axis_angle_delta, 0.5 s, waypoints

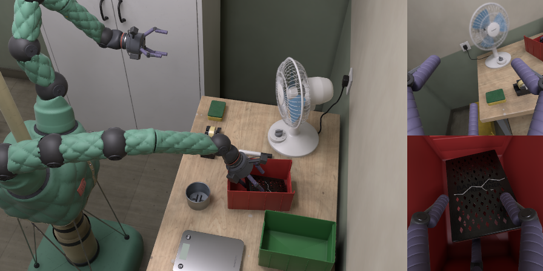R 834 64 76, 55 7 -83, 52 -81 28, 80. L 411 428 350, 100 2 -7, 3 -100 9, 102. Camera 887 -925 1468, -16 64 -75, 98 22 -2

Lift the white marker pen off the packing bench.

right position: -0.1 -0.1 3.9
left position: 2.2 -1.7 -1.4; rotation: 0.47 0.85 -0.23 9.1; gripper: 8.7
